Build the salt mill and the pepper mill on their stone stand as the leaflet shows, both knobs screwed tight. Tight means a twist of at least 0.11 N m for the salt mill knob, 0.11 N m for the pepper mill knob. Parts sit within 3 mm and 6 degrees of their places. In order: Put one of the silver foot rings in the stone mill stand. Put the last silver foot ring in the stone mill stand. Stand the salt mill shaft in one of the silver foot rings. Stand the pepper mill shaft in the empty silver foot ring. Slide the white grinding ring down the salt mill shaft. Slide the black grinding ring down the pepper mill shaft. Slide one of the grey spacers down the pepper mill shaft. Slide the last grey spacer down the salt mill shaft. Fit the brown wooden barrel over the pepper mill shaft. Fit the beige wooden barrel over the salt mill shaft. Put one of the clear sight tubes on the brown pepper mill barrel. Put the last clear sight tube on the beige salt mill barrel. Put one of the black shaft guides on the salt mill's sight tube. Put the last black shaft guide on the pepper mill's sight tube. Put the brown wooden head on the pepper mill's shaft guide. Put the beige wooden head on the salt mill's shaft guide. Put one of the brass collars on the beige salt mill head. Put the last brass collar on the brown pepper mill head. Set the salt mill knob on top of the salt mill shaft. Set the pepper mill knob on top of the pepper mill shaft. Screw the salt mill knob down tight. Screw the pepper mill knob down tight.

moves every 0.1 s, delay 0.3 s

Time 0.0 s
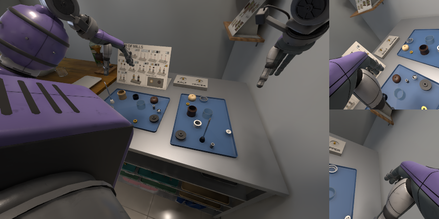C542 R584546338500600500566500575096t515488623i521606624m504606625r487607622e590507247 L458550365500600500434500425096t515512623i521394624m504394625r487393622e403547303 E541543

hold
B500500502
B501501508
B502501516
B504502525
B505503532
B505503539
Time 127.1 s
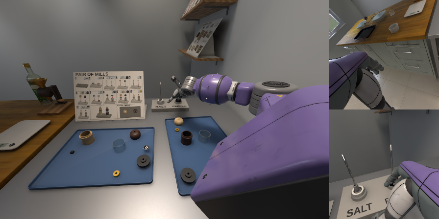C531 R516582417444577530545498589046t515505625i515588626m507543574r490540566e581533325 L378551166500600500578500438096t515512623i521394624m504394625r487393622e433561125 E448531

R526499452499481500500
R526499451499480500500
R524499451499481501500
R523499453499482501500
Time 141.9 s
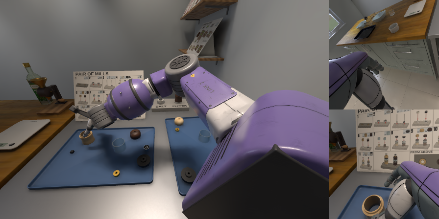C531 R416590356435576499499500600046t515505624i515588625m507543574r490541566e515524335 L378551166500600500578500438096t515512623i521394624m504394625r487393622e433560125 E448531

R493508500
R496505500
hold
R499501500
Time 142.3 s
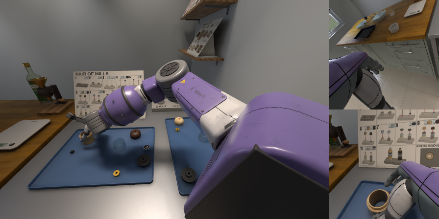C531 R412596356436577499499500600046t515505624i515588625m507543574r490541566e510528333 L378551166500600500578500438096t515512623i521394624m504394625r487393622e433560125 E448531

hold
hold
Rt500504500i500498500
Rt500509500i500492500
Rt500512500i500488500
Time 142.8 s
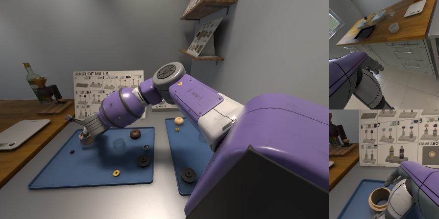C531 R410598356436577499499500600046t515505624i515588625m507543574r490541566e508529333 L378551166500600500578500438096t515512623i521394624m504394625r487393622e433560125 E448531

Rt500504500i500496500
Rt500509499i501492499m500500498r500500498
Rt500514498i501488498m500500497r500500497
Rt501514498i501487498m500500497
R500499500t501515498i501486498m500500497r500500497
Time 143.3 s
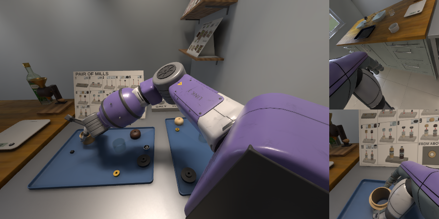C531 R410598356436577499499500600033t515514624i515580626m507543574r490541566e508529333 L378551166500600500578500438096t515512623i521394624m504394625r487393622e433560125 E448531

Ri502485498m500500497r500500497
Rm500500497
Ri501485498m500500497r500501497
R500499500
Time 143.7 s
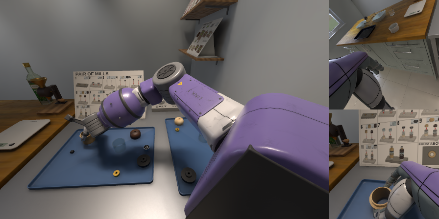C531 R410598356436577499499500600030t515516624i515579625m507543571r490541563e508529333 L378551166500600500578500438096t515512623i521394624m504394625r487393622e433560125 E448531

R500495500t502515498m500500497r500501497
R500491500
R501489500i502486498m500500497r500501498
R503488501
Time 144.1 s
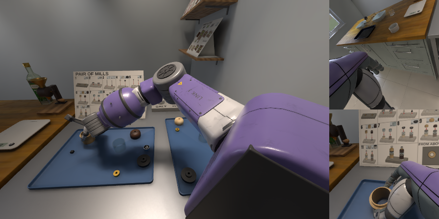C531 R410597356436577499499500600030t515516624i515578625m507544567r490542559e509528333 L378551166500600500578500438096t515512623i521394624m504394625r487393622e433560125 E448531

R509488503
R518489507m500501499r500501499
R529487511500501500500
R537483514500503500500
